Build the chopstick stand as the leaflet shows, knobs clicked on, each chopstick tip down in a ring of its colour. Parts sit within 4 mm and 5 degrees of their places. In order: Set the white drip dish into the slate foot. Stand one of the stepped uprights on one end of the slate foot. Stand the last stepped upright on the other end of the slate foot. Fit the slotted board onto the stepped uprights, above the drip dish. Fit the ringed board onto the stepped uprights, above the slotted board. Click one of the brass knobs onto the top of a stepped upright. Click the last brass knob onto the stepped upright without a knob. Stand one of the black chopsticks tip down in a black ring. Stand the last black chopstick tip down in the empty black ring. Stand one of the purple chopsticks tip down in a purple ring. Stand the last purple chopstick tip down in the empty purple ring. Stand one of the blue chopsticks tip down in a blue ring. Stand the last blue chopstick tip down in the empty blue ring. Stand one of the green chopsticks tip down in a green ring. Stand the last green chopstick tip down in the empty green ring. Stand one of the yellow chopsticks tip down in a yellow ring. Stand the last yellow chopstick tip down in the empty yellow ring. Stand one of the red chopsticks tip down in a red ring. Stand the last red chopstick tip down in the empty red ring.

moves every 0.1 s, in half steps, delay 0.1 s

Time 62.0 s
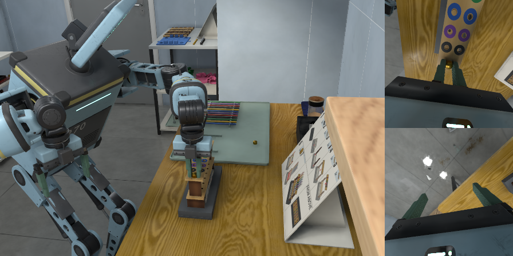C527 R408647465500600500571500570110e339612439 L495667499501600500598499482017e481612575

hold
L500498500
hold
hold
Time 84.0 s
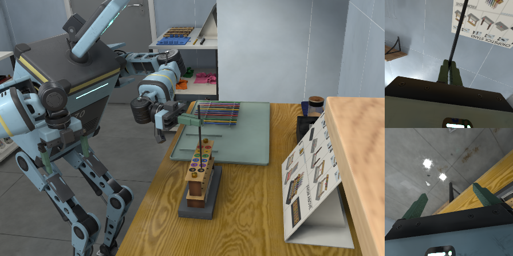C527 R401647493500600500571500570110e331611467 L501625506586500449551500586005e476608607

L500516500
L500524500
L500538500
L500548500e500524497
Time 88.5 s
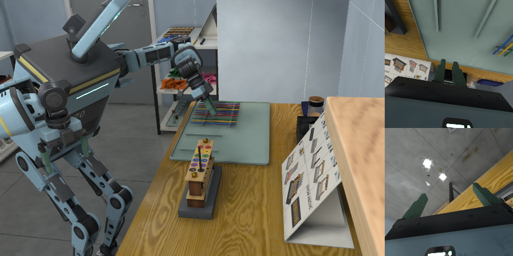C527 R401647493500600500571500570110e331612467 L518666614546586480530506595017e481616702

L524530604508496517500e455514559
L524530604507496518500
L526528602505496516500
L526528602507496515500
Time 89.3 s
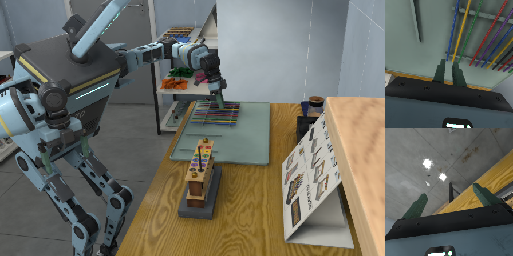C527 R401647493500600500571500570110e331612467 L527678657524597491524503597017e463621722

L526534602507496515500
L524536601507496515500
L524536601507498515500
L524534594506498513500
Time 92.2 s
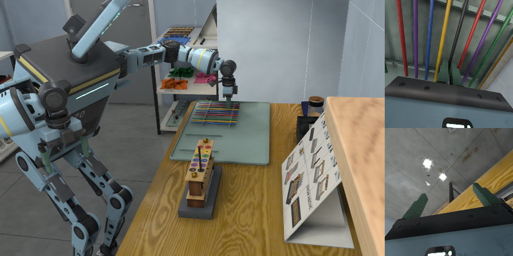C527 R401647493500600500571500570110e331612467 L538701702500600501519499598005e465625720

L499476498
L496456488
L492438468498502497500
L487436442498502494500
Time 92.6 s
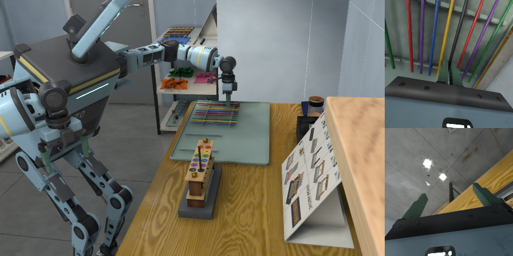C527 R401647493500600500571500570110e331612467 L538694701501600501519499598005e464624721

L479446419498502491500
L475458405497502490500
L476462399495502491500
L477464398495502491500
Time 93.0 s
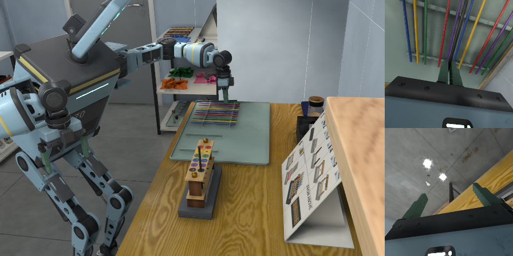C527 R401647493500600500571500570110e331612467 L533683683508600499520500598005e462622723

L477466398494502489500
L474466398494504489500
L474466398496504488500
L476466399497502490500e533488471
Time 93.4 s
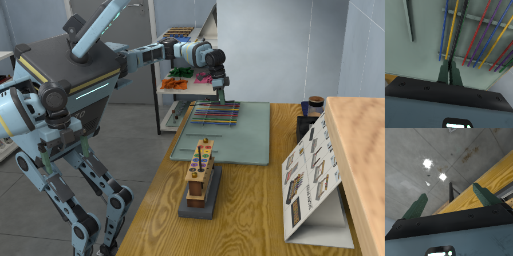C527 R401647493500600500571500570110e331612467 L529676663515599495522502598005e465622720

L477466398495502491500e537484466
L477464398494502489500
L474466398496502488500
L476464399496502488500
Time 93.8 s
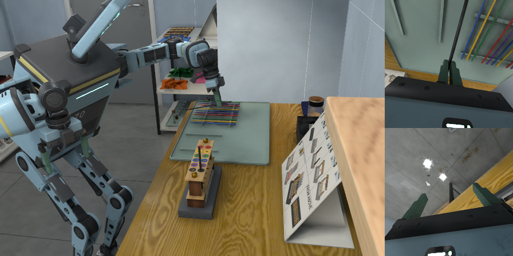C527 R401647493500600500571500570110e331612467 L524669641523597492524503597005e472619713

L476466399496504488500
L477466398493504485500e540482438
L479464397493504482500e537480434
L480464398492504481500e535480428
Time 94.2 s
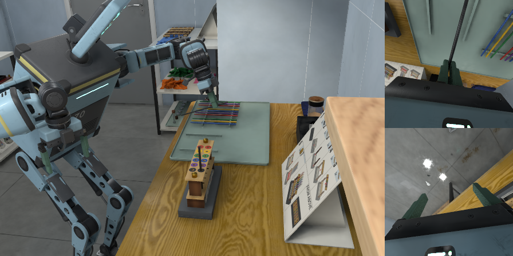C527 R401647493500600500571500570110e331612467 L518660615534593487526504596005e482617700

L479464397491504479500e533482425
L479462397490504475500e529482421
L479460397490506472500e525482416
L480460395488506469500e519480415
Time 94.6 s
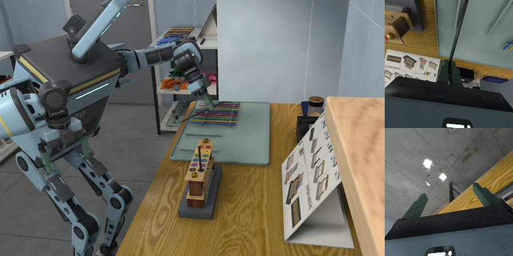C527 R401647493500600500571500570110e331612467 L514653596547586480530506595005e489612684

L480460395487506467500
L479460394487506467500
L480460395487506467500
L479460397485506466500e498484404
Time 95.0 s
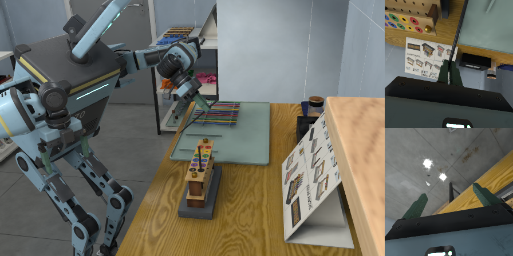C527 R401647493500600500571500570110e331612467 L509643570566569470536507593005e492609664

L479460397487508464500e492482407
L479456397487508464500e485484404
L478458395488506466500e479486404
L477456398487506467500e475492408
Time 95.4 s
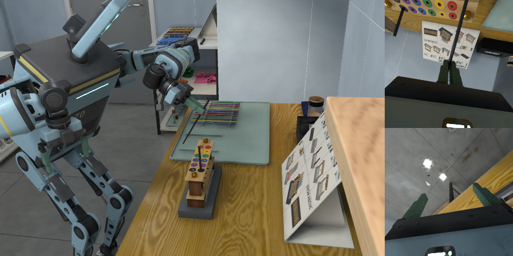C527 R401647493500600500571500570110e331612467 L504634547579546460542505590005e491605643

L476456396485508466500e469492410
L476458396485508466500e463492412
L476458396487506464500e457498411
L477466403489506468500e458504421
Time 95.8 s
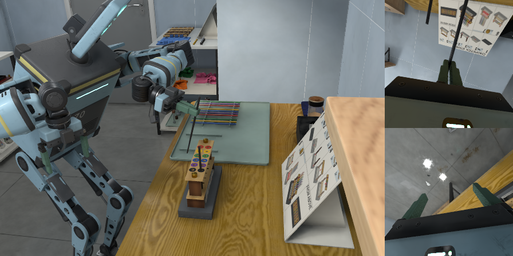C527 R401647493500600500571500570110e331612467 L499625524586521453548503588005e484603623

L478478412490506472500e459508433
L484498436491506479500e468512451
L493516465496502488500
L500520487499500496500
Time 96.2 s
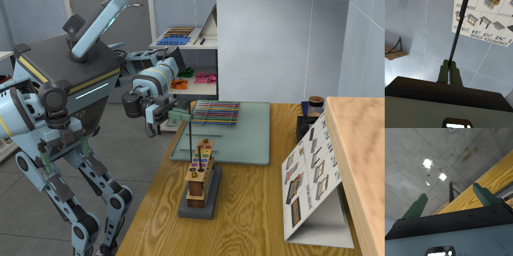C527 R401647493500600500571500570110e331612467 L494622508586501449551500586005e475605608

L502510499499500498500
hold
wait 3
L500502500
L500506500500502500500
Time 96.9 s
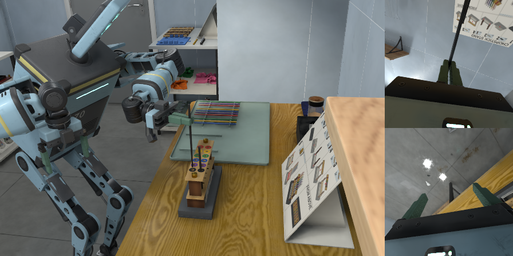C527 R401647493500600500571500570110e331612467 L494624507586500449551500586005e474607606

L500508500
L500510500
L500516500
L500526500
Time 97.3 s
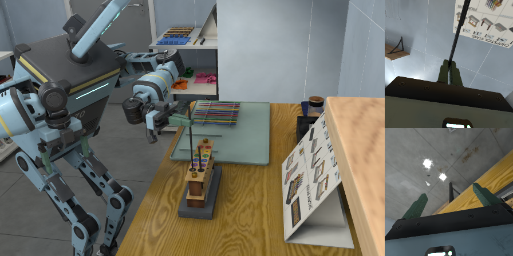C527 R401647493500600500571500570110e331612467 L494625507585500448552500585005e475608606

L500538500
L500548500e497524490
L500554500e496526488
L500554500e498526494
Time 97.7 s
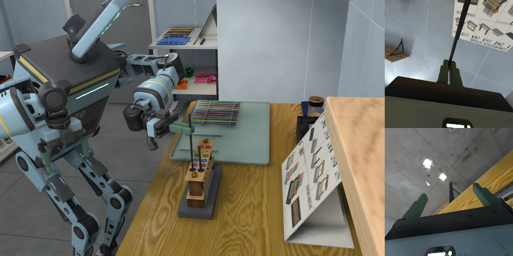C527 R401647493500600500571500570110e331612467 L494632507585500448552500585005e475612605

L500548500
L500546500
L500552500
L503554500
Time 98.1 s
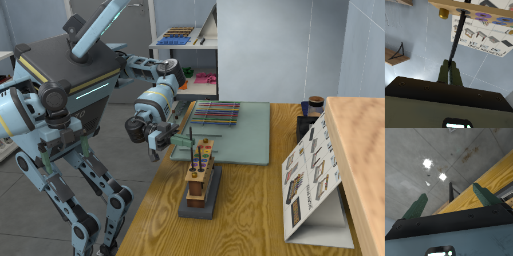C527 R401647493500600500571500570110e331612467 L494643507585500448552500585005e474618604

L503556500e493530491
L500550500
L500538500
L500528500
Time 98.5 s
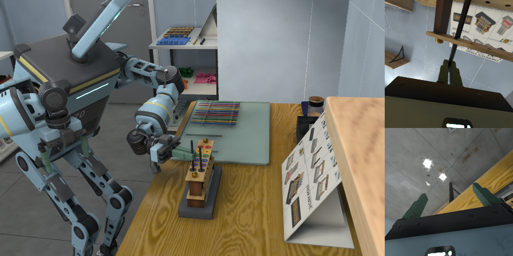C527 R401647493500600500571500570110e331612467 L494655507585500448552500585005e473625603

L500514500
hold
L501500502500498500500
hold
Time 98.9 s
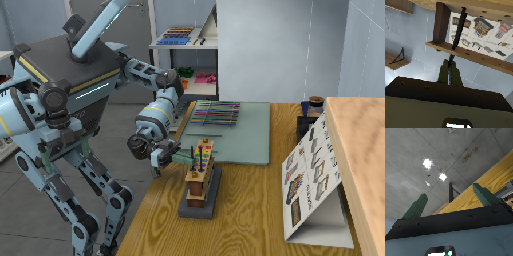C527 R401647493500600500571500570110e331612467 L494659507585500448552500585005e473628602

hold
L500500500502500499512
hold
L500500500500500500500
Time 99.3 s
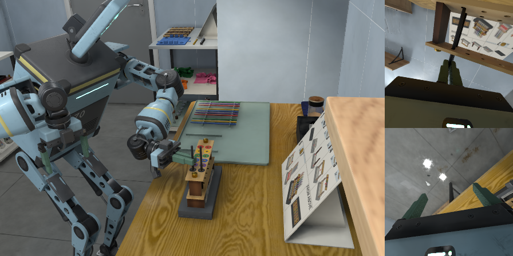C527 R401647493500600500571500570110e331612467 L494659507586500449551500586005e473628602

hold
L498500501
L486500508
L473500521501500502500e505492503
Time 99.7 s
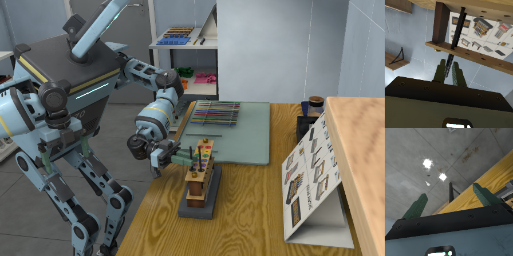C527 R401647493500600500571500570110e331612467 L494659507586500448552500586017e473628602

L472500548503498507500e522484524
L480500577507496518500e539480548
L502498596510494525500e552476571
L522498605512494531500e557474590
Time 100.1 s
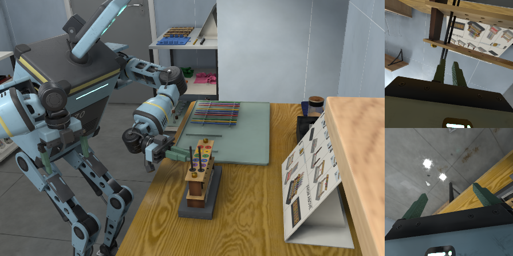C527 R401647493500600500571500570110e331612467 L489659517586507449551501586017e477625608

L532500610513494536500e554474600
L533498612513492536500e549474609
L533502612515492534500e539480610
L535502611513492536500e531478616
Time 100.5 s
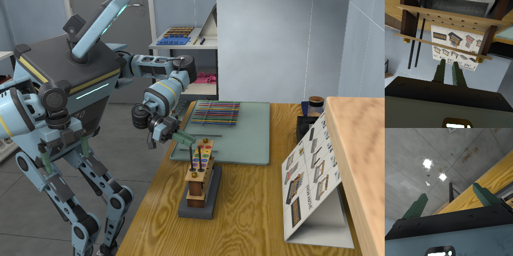C527 R401647493500600500571500570110e331612467 L494659541583532455546504589017e488620629

L533510612514492537500e521484616
L533512612514492537500e513484622
L530520612514494537500e502490618
L529526610513494536500
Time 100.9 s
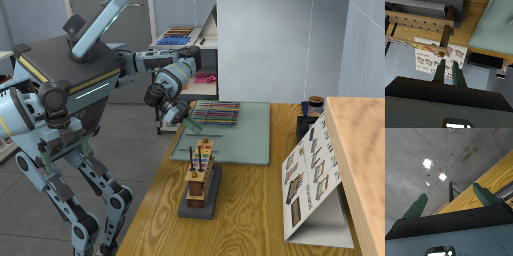C527 R401647493500600500571500570110e331612467 L502660565574557464540506592017e493616654

L528530608513492536500
L528536608513492533500
L528536606511494530500e473502598
L528534606510496528500
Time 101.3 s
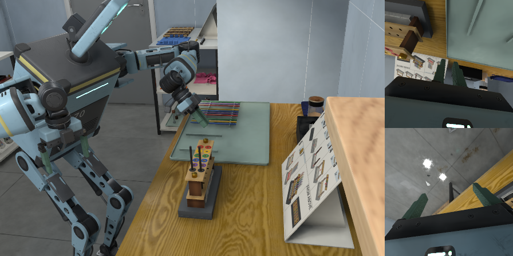C527 R401647493500600500571500570110e331611467 L508667588558577474533506594017e491617678

L530532604510496525500
L530534604510496522500
L530534604509494521500
L530532604507496522500
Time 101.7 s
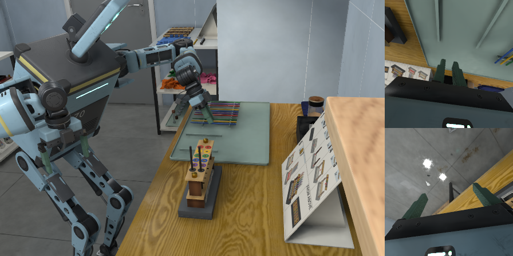C527 R401647493500600500571500570110e331611467 L514674611543588482529505595017e483619698

L530532604508496519500
L530532604507496518500
L530532604507496518500
L531530606508496519500
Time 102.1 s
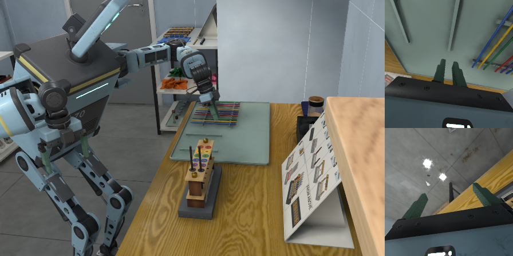C527 R401647493500600500571500570110e331611467 L521681634530595488526504597017e474621711

L530530604508496519500
L530528604507496518497
L531526606507496518500
L530524604508496517500
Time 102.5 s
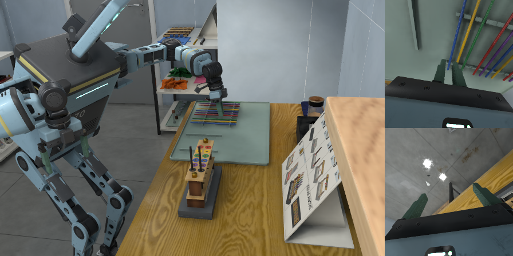C527 R401647493500600500571500570110e331611467 L527688657516598494522502597014e467622718

L529522597508498517500
L527518588507498515500
L519514569504498512500
Re498500501 L513510546503498507500e506494495
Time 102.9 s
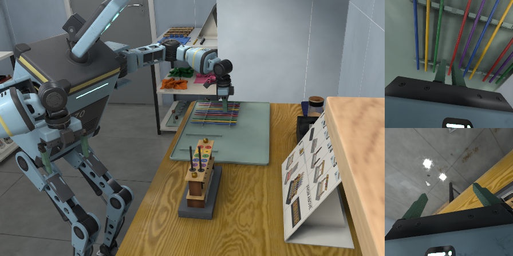C527 R401647493500600500571500570110e331611467 L533693678504600499520500598014e466623719

L506504521
L504500505
hold
hold
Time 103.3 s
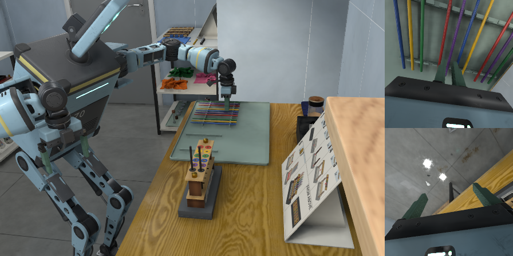C527 R401647493500600500571500570110e331611467 L535694684500600501519499598014e467622718

L500510500
L500520500
L501528502
L501528502
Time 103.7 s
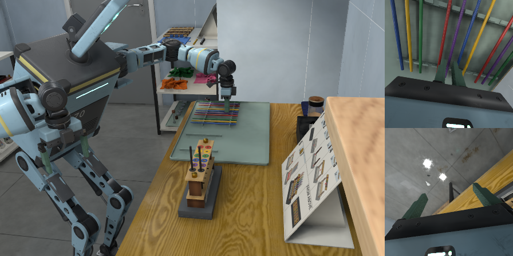C527 R401647493500600500571500570110e331611467 L535696684500600501519499598014e467623718

L500520500
L499512498
L500506500
L500502500
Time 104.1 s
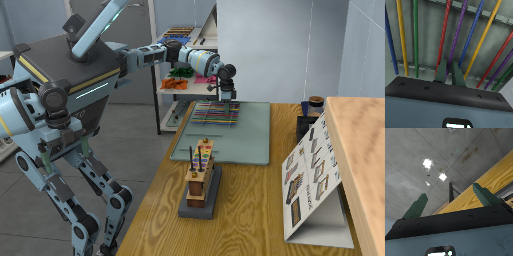C527 R401647493500600500571500570110e331611467 L535701685500600501519499598014e468624717

hold
hold
L500500500500500500485
hold
hold
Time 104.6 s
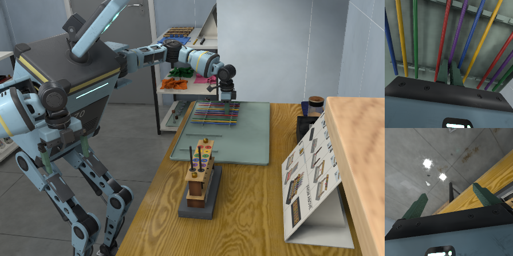C527 R401647493500600500571500570110e331611467 L535701685501600501519499598006e468624717

hold
L500498500
L500484500
L500464497
L495444481499500496500
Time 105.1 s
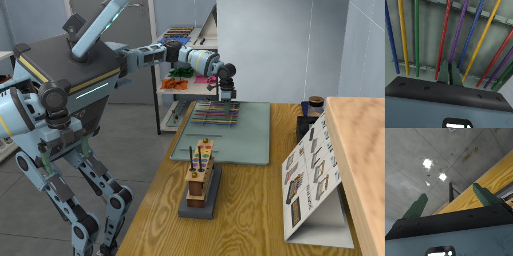C527 R401647493500600500571500570110e331611467 L535699685501600501519499598005e468624718

L492430461497502490500
L488430438495504484500
L485436417492504481500
L485444407491504479500
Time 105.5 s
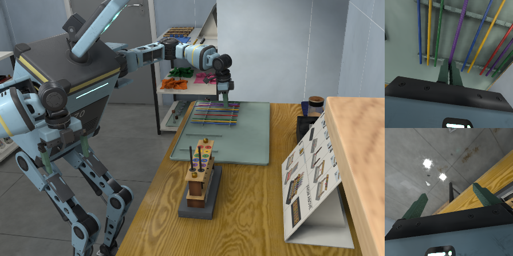C527 R401647493500600500571500570110e331611467 L533684674510599498521500598005e465622720

L484446403490504478500
L483446401491504476500
L484448403491506476500
Re498500501 L484448403490506475500e521484481
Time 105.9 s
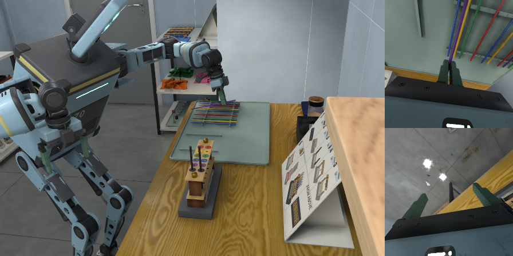C527 R401647493500600500571500570110e331611467 L530674656525597492524502597005e466620719

L484450403490504475500
L484448400490504475500
L483452398491506476500
L483454398491506476500
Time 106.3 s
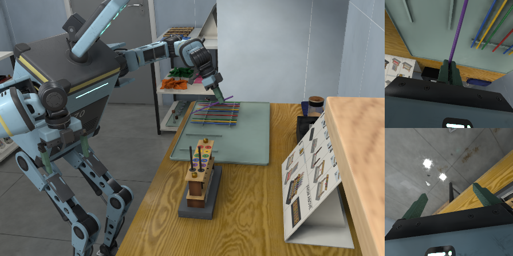C527 R401647493500600500571500570110e331611467 L526663634542589484528504596005e471617714

L482454397490506475500e537480447
L483456398489504473500e538476442
L483456398490504475500e540480432
L482456397490506475500e538480423
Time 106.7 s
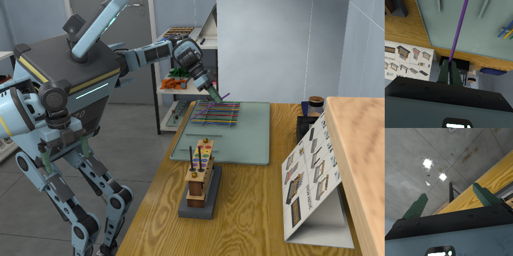C527 R401647493500600500571500570110e331612467 L523652612557578475533506594005e480613702

L482454397490506475500
L482456397490506475500
L482456397489504473500
L480454395489504473500e522478406
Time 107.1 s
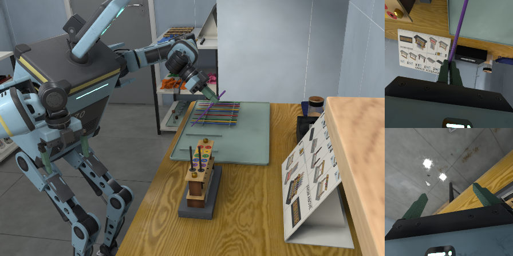C527 R401647493500600500571500570110e331612467 L518642586571562466538506592005e488609684

L480454398490506475500e513476405
L480454398490506475500e508484401
L480456398490504475500e503484401
L479456397489506473500e495484401
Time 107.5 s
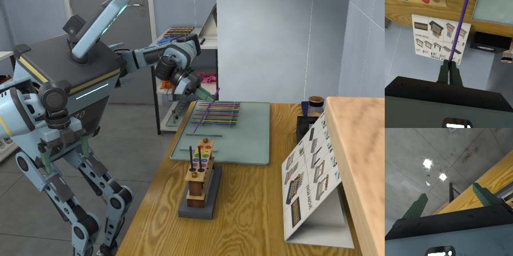C527 R401647493500600500571500570110e331612467 L514632564580545460543505590005e492605663

L478458395490506472500e491492402
L478464395490506472500e485498402
L479470394489506473500e478496402
L478480392489506473500e473504402
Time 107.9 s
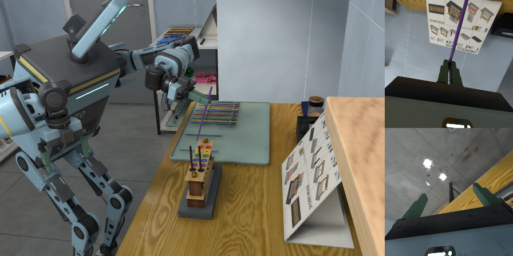C527 R401647493500600500571500570110e331612467 L509623541585525454547503588005e490603641

L476490393489506473500e467512401
L478498402490506475500e466516412
L482504417491504479500
L489512448494502487500
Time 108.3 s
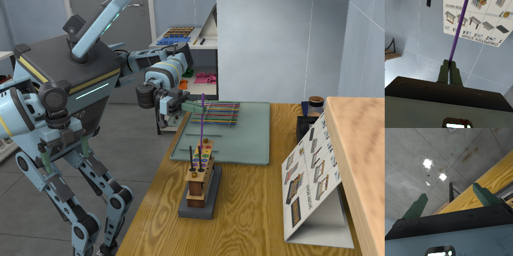C527 R401647493500600500571500570110e331612467 L504621521586507450550501586005e483605621

L494518474498502494500
L498512491500502497500
hold
hold
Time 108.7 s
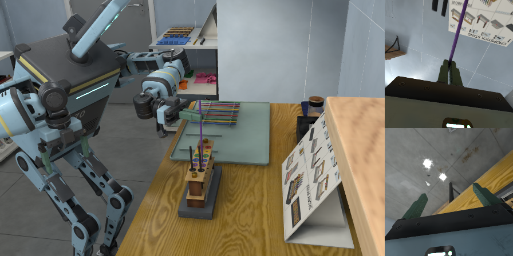C527 R401647493500600500571500570110e331612467 L502624513586500448552500586005e480608614

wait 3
L503504500
L503506500
L501508502
L500510500
